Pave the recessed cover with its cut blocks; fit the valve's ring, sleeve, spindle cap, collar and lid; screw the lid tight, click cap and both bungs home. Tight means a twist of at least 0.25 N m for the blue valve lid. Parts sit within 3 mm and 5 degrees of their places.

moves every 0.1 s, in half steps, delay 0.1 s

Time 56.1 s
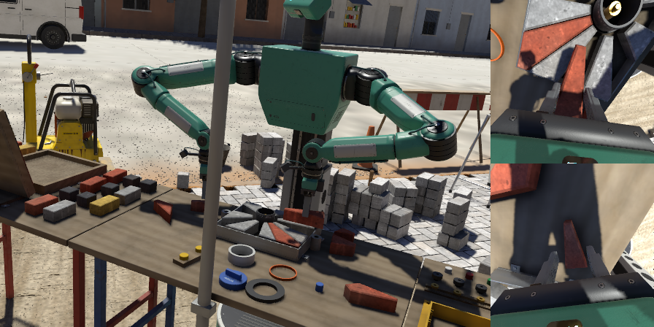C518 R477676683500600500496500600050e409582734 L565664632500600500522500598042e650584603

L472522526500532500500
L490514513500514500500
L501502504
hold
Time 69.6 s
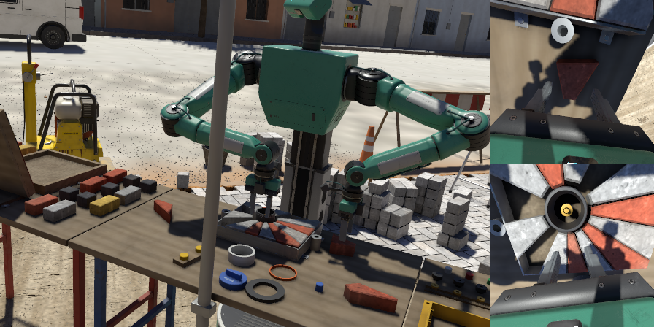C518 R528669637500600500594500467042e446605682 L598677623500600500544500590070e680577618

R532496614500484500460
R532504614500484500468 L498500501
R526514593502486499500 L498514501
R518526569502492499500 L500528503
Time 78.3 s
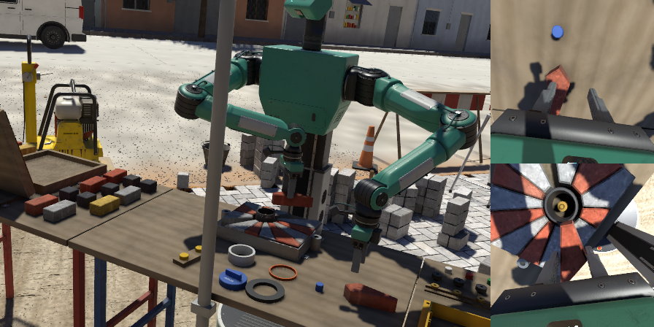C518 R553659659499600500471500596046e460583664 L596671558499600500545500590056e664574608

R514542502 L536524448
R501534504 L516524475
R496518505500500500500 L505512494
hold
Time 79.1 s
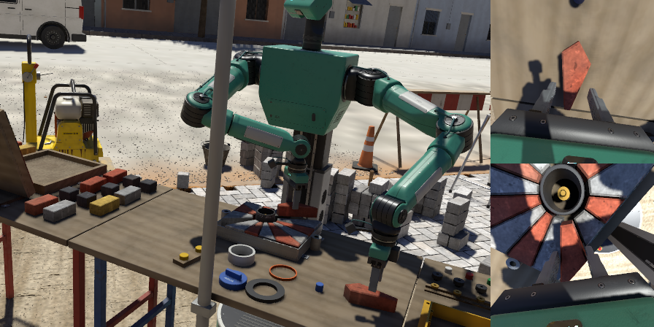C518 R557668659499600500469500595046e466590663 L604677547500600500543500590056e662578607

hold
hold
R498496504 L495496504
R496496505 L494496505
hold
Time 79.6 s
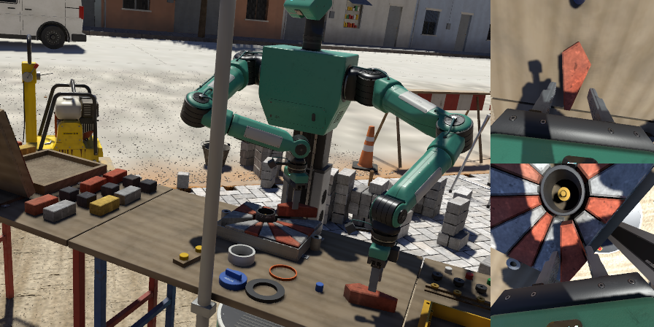C518 R556668659500600500469500595046e466589663 L603677547500600500543500590056e661578607

hold
hold
R500512503 L500512503
R501526504498500501500 L501528504
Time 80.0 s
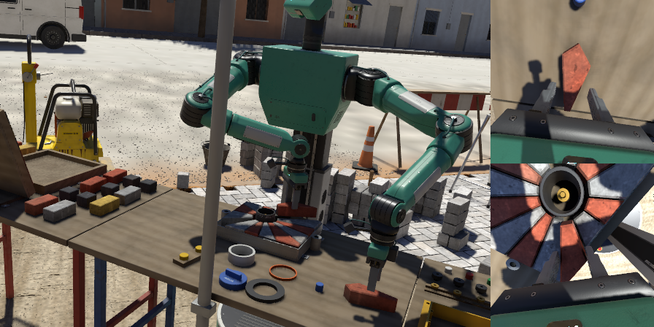C518 R556668659500600500469500595046e466589663 L603677547500600500543500590056e661578607

R501532504 L498530504
R501532504497500500500 L500522503
R501524504 L498510504
R501514504 L500500503498500501474
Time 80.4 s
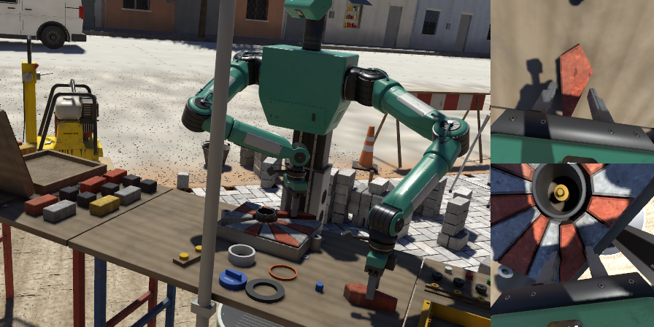C518 R556676659499600498469501595046e467594663 L603684548500600501543500590056e659581607

R501506504
R500500503
hold
R500498503500500500510
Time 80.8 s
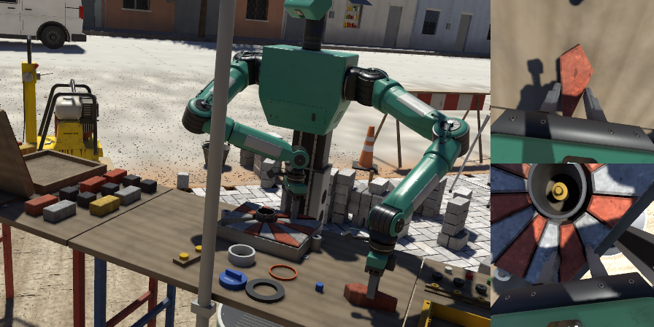C518 R556678659499600498469501595046e468595664 L603684548499600500543500590041e659581607

R500498503500500500508
hold
hold
R497496502 L498492504
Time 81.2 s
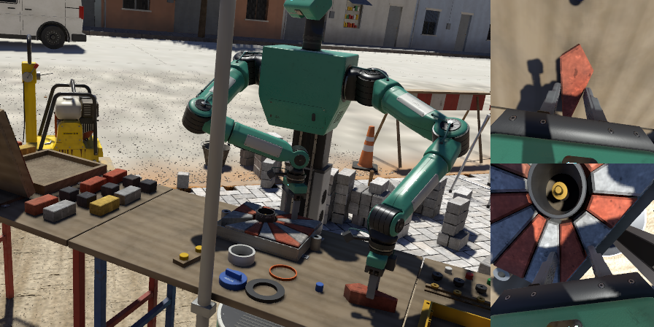C518 R556678659499600499469501595054e468595664 L603684548499600500543500590041e659581607

R490480503502500499500 L498472504
R475464504503500498500 L498446501
R442458504502498499500 L497420502
R409462506 L494410509
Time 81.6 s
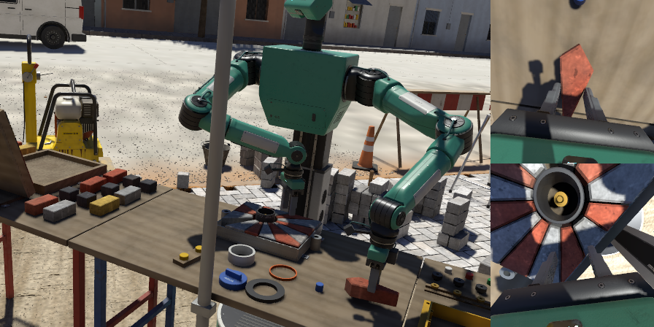C518 R553673659500600500469500595054e464592664 L603677547499600500543500590041e661579607

R389468506500498500500 L477422525500498500500
R382476504 L456446544500494500500e500478497
R380480504500498500500 L434464565500488500500e488482491
R380480504500496500500 L417474583500482500500e478488487
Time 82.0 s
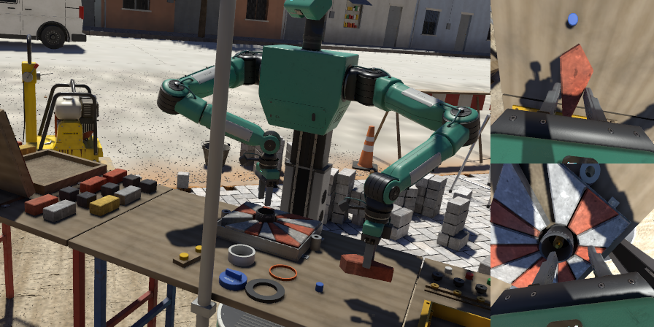C518 R528667659500600500467500594054e444583674 L596663554500600500540500592041e665572608

R381480505 L411480591500480500500
R381482505500498500500 L409484592500478500500
R378482505501496502500 L410488593501476502500
R378482502e439454589 L407488593501474502500
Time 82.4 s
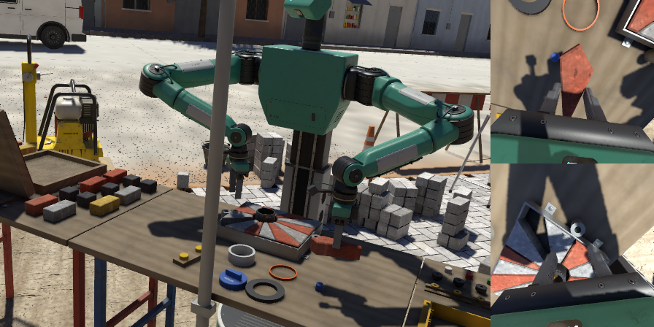C518 R501663659501600500465500594054e424573693 L577660573500600499525500597041e660571605

R378482502498498501500 L407488593501472502500
R380482504498496501500 L411488591500472500500e427510477
R381482505 L411488591500474500500e423506478
R380482504501498502500 L409488592500474503500e415512481
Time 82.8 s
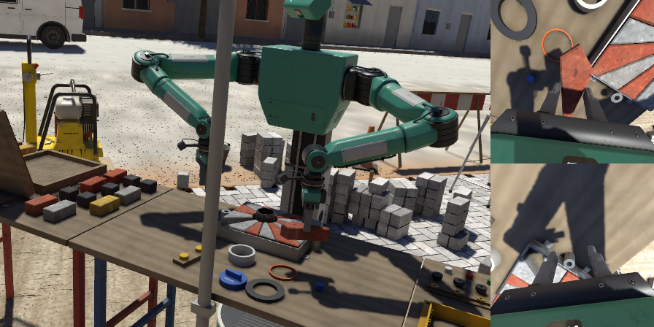C518 R475659659500600500462501593054e412565714 L557658593501600500504500600041e647573601

R382486504501498502500 L410490593500472503500e411516485
R396488502 L412488589501472502500e406514489
R421494502 L412488589501474502500
R446500501 L411488591501474502500
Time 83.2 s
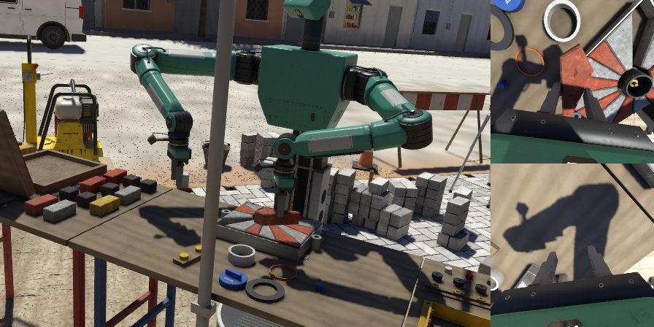C518 R450656659500600500461500592054e407560731 L536656613500600500484500599041e628576597

R476502501 L413490591500476500500
L413490591500478500500
L419498585500482503500
R504498502500498500500 L432510572500486503500
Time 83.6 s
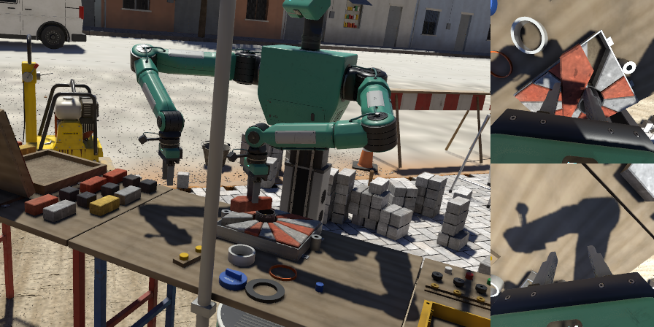C518 R445657659500600500461500592054e407560735 L519655631501600500468500595041e604580598

L455530550500490503500e440524520
L478546527
L494550509500498500500
L503544500
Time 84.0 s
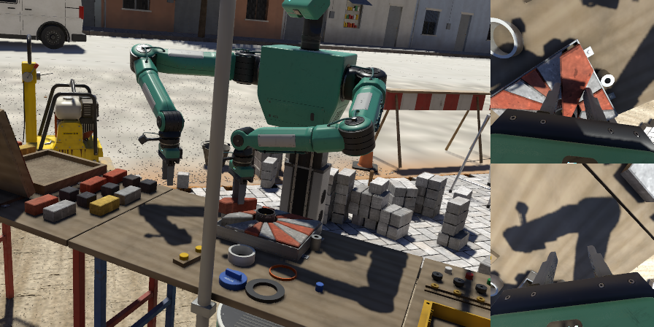C518 R445657659500600500461500592054e407560735 L507663642500600500461500592041e590586603

L504526499
hold
hold
hold
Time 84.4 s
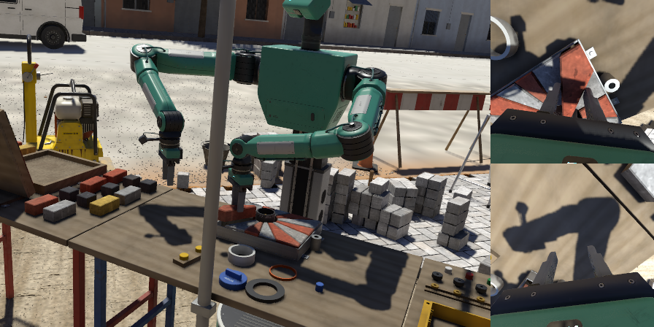C518 R445657659500600500461500592054e407560735 L507668642500600500461500592041e590590604

hold
hold
L504496499
R507496500 L506496498
L507496500
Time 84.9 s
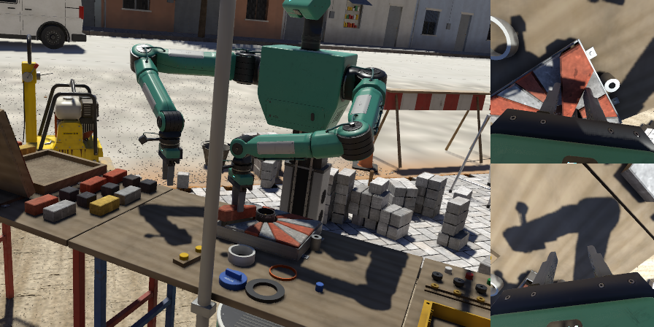C518 R445657659500600500461500592054e407560735 L507668642500600500461500592041e590590604

hold
L503496500
hold
L501498502
L501510502500500500500
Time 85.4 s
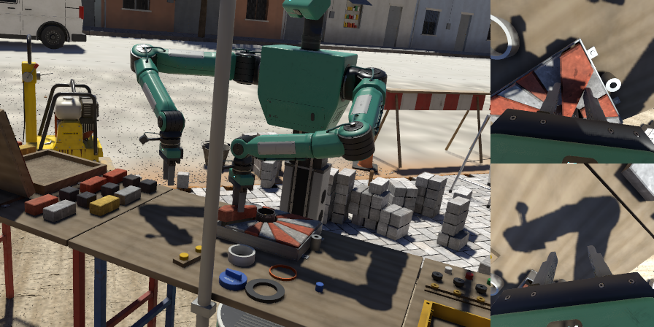C518 R445657659500600500461500592054e407560734 L508668642500600500461500592041e590590604

L503524500502500499500
L502532499
L500532500
L501524502
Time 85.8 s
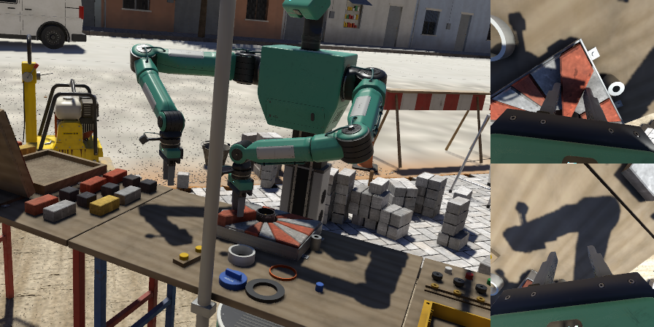C518 R445657659500600500461500592054e407560734 L508674641501600501461500592041e590593605

L501514502
L503504500
L503500500500500500510
L503498500500500500508
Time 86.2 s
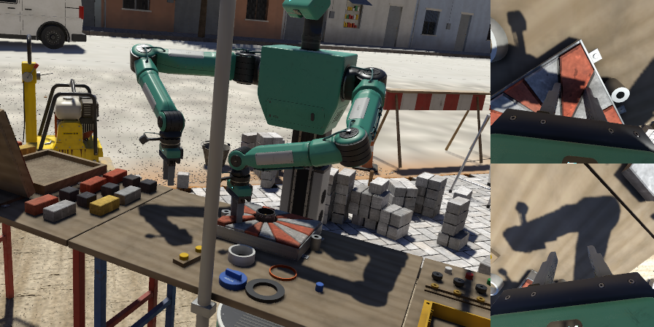C518 R445657659500600500461500592054e407560734 L507678641501600501461500592041e589595606

hold
hold
L504496499
L508482491498500501500
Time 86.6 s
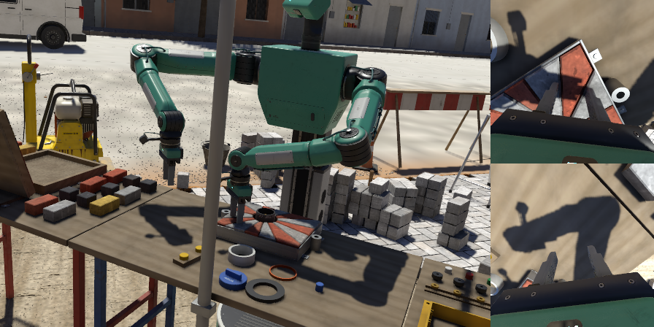C518 R445657659500600500461500592054e407560734 L507678641501600501461500592049e589595606

L516470478
L534468449500498503500
L553474417500496503500
L563484402500496500500
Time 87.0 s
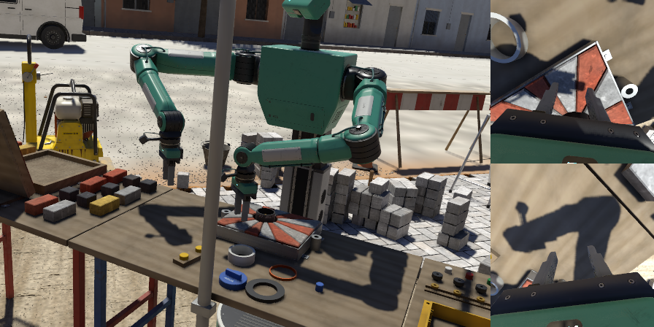C518 R445657659500600500461500592054e407560734 L512673633500600500460500592049e595592603

L567492396500496500540
L567496396500494500540e572474486
L567498394500494500540e568480491
L566498395500496500524e562486496
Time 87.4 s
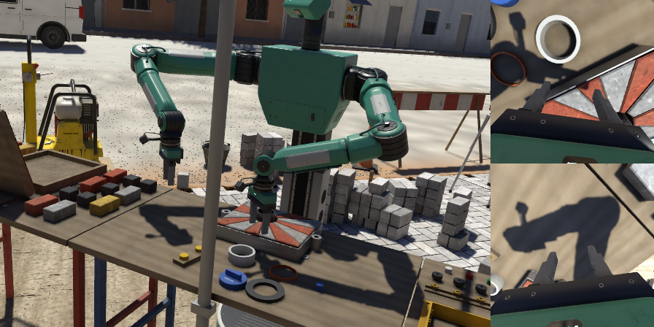C518 R445657659500600500461500592054e407560735 L526671610499600500456500590085e613586599

L567500396499496498500
L567506396499494498500
L558514408
L544520432
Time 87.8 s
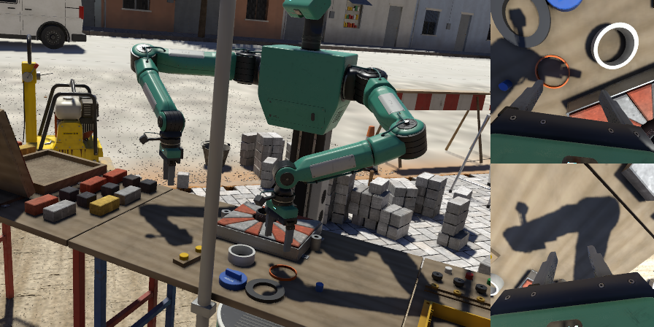C518 R445656659500600500461500592054e407560735 L540673587500600500453500588098e626583598

L527522462498498501500
L513514485
L505504496
hold
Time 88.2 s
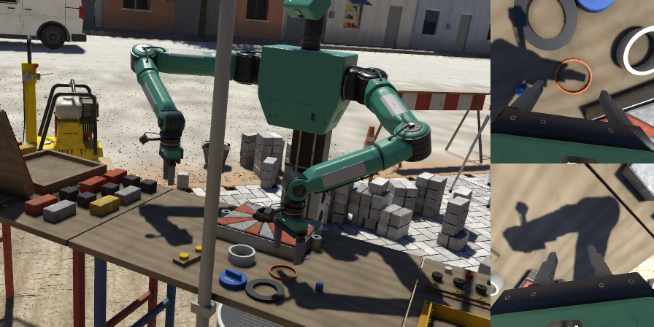C518 R445657659500600500461500592054e407560735 L545676579500600500452500588098e630585599

hold
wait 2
L500498503
hold
L500498503
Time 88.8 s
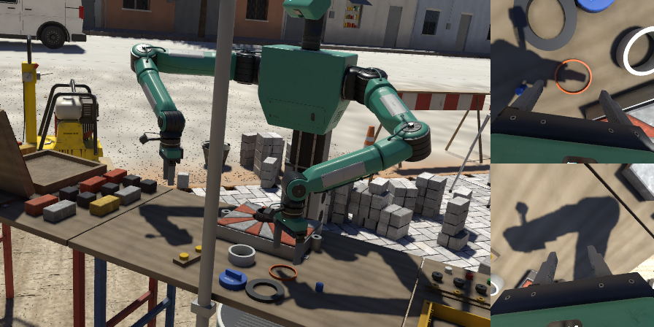C518 R445656659500600500461500592054e407560735 L545677579500600500452500588098e629585599

hold
hold
hold
L494486515500500500460
L483474533500502500460
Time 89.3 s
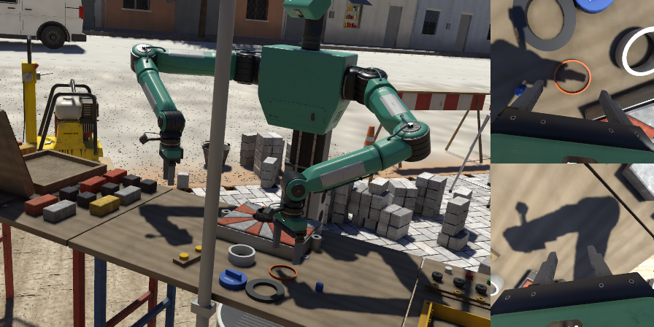C518 R445656659500600500461500592054e407560735 L545677579500600500452500588098e629585599

L463474561500502500460
L449480584500504500460
L439488599500504500460e445500497
L434494605500506500467
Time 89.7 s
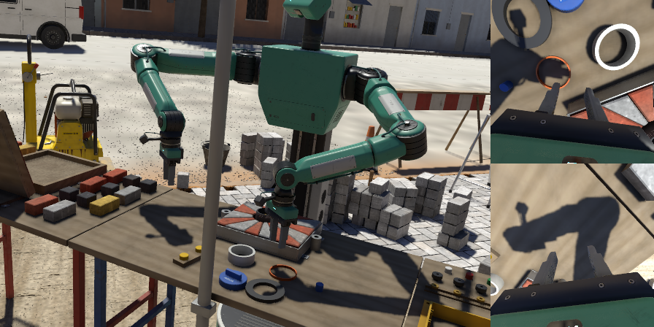C518 R445656659500600500461500592054e407560735 L537672591500600500454500589033e625584598

L436498604500506500500
L436500604500506500500
L437500606500506500500
L436502604501506502500
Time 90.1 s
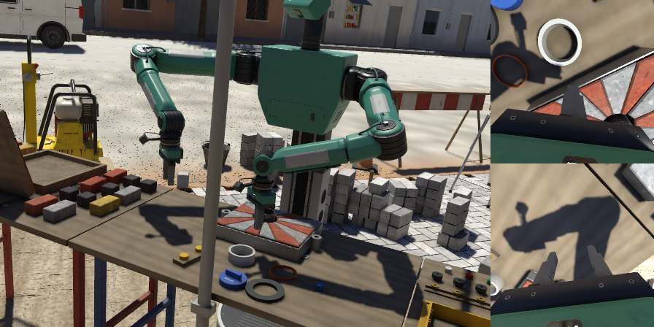C518 R445657659500600500461500592054e407560735 L522671614500600499458501591000e610586599

L439508599501504502500
L446514591500504500500
L462520566
L479524536
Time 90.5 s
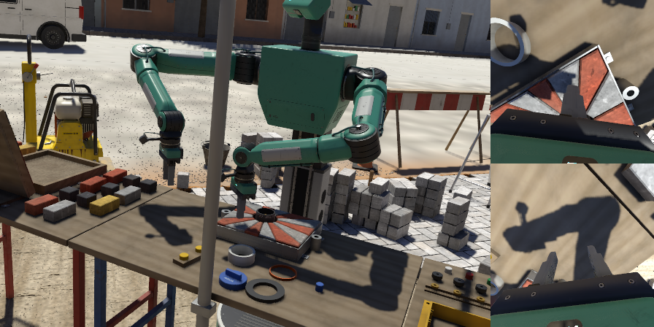C518 R445657659500600500461500592054e407560735 L508673636500600500461500592000e592592604

L494522515
L502514503
L503510500
L503506500
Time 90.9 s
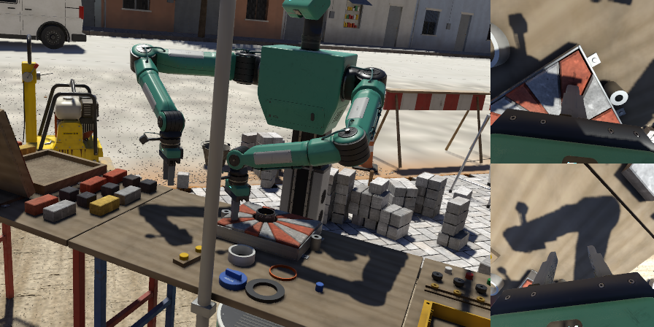C518 R445656659500600500461500592054e407560734 L505678641500600500461500592000e588595606

hold
L501504502
L498504501
L495504504
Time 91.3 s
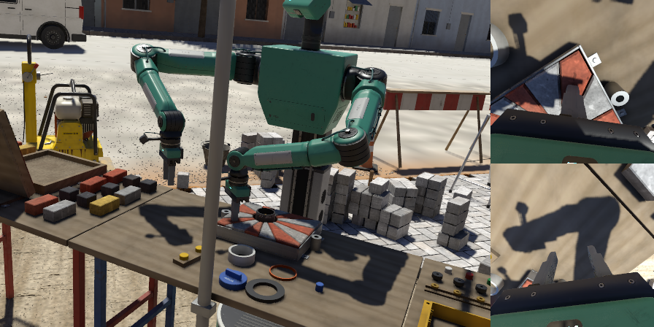C518 R445656659500600500461500592054e407560734 L506679641500600500461500592000e588596607

hold
hold
L500498503
L500490500501500502540
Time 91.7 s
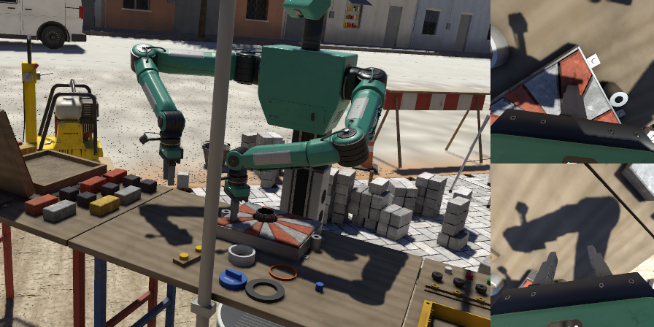C518 R445657659500600500461500592054e407560734 L505679641500600500462501592000e587596607

L507476490501500502540e507478490
L522468473500500500540e522472483
L542468446500498500540
L558476418500496500540
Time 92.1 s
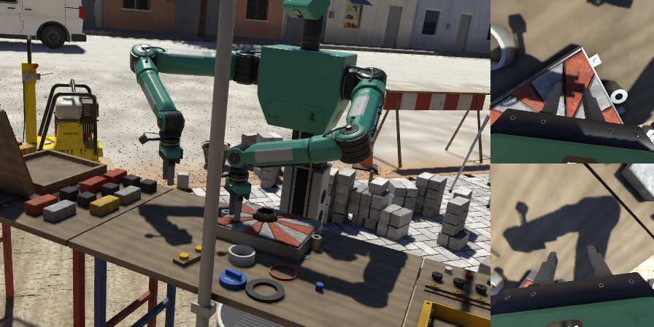C518 R445657659500600500461500592054e407560734 L505675639500600500462500592037e590592605

L568486401500496500533
L570494397500494500500
L571496396500494500500
L570496397500494500500
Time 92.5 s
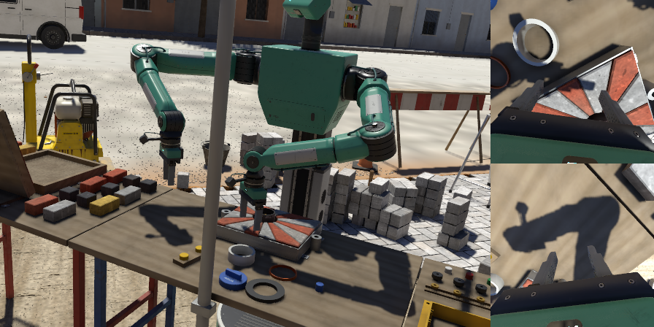C518 R445656659500600500461500592054e407560734 L520672618500600500458500591098e607587600

L570498397498494501500
L570502397500494500500
L567508404500496500500e544488499
L562512410499496498500
